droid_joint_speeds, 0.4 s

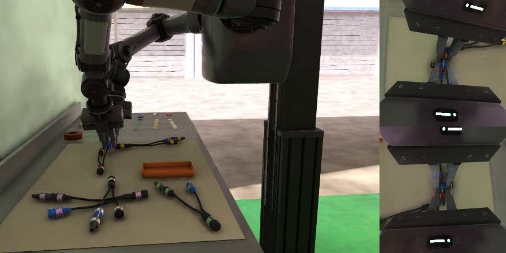R joints 85 62 -107 119 -49 -3 55, 405 -142 857, 9 40 -91, 100 -6 7, 15. L joints 96 11 -120 96 -34 10 -95, 408 -107 857, -9 -44 -89, -100 6 7, 16. Torso joints 729. Base. Camera 295 952 1136, -12 -97 -22, -99 12 0

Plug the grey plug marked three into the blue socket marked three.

[0.00, 0.00, 0.00, 0.00, 0.00, 0.00, 0.00, 1.00, 0.00, 0.00, 0.00, 0.00, 0.00, 0.00, 0.00, 1.00, 0.000, 0.000, 0.000, 0.000]
